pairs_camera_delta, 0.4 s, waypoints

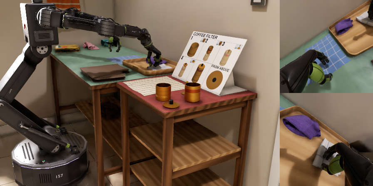R 87 -189 1922, -10 95 29, 92 -2 39, 17, tips 15 31 124, 23 63 125, 6 63 126, -10 40 66, -22 39 60. L -190 -318 2145, -4 99 14, -88 3 -48, 38, tips 15 -20 124, 24 -73 125, 6 -73 125, -10 -40 66, -21 -39 59. Base. Camera 1243, -1 -95 -31

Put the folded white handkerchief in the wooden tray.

R: position x=-12 y=+18 z=+3 rotation rx=+0.1 ry=-0.1 rz=+0.1 grip=+1 thumb thumb_x=+0 thumb_y=+0 thumb_z=+0 index index_x=+0 index_y=+0 index_z=+0 middle middle_x=+0 middle_y=+0 middle_z=+0 ring ring_x=+0 ring_y=+0 ring_z=+0 little little_x=+0 little_y=+0 little_z=+0 | L: position x=+0 y=+0 z=+0 grip=+1 thumb thumb_x=+0 thumb_y=+0 thumb_z=+0 middle middle_x=+0 middle_y=+1 middle_z=+0 ring ring_x=+0 ring_y=+0 ring_z=+0 little little_x=+0 little_y=+0 little_z=+0 | base forward=+0 left=+0 turn_left=+0.0
